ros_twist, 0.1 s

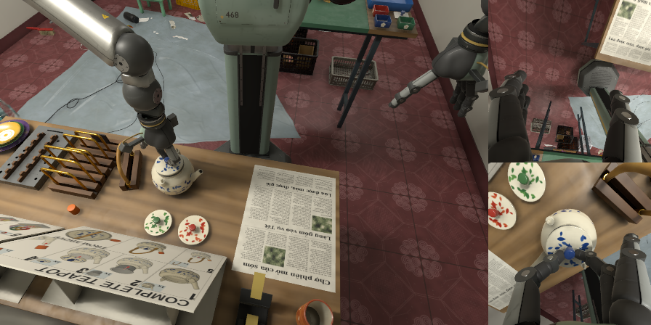R 454 -222 921, 0 -2 -100, -65 -76 1, 12, tips 0 -16 144, 23 87 141, 0 14 146, -23 84 143. L 383 426 1091, 0 0 -100, 0 -100 0, 126, tips 0 76 145, 23 -74 147, 0 -74 147, -23 -74 147. Base. Camera 867 15 1506, -57 -3 -82, -5 100 0

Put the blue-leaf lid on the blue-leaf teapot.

right_twist: {linear: {x: -0.003, y: 0.003, z: -0.017}, angular: {x: 0.00, y: 0.00, z: 0.00}}
right_gripper: {position: 0.000}
right_thumb: {thumb_x: 0.000, thumb_y: 0.000, thumb_z: 0.000}
right_index: {index_x: 0.000, index_y: 0.000, index_z: 0.000}
right_middle: {middle_x: 0.000, middle_y: 0.000, middle_z: 0.000}
right_ring: {ring_x: 0.000, ring_y: 0.000, ring_z: 0.000}
left_twist: {linear: {x: 0.000, y: 0.000, z: 0.000}, angular: {x: 0.00, y: 0.00, z: 0.00}}
left_gripper: {position: 0.126}
left_thumb: {thumb_x: 0.000, thumb_y: 0.000, thumb_z: 0.000}
left_index: {index_x: 0.000, index_y: 0.000, index_z: 0.000}
left_middle: {middle_x: 0.000, middle_y: 0.000, middle_z: 0.000}
left_ring: {ring_x: 0.000, ring_y: 0.000, ring_z: 0.000}
cmd_vel: {linear: {x: 0.000, y: 0.000}, angular: {z: 0.00}}
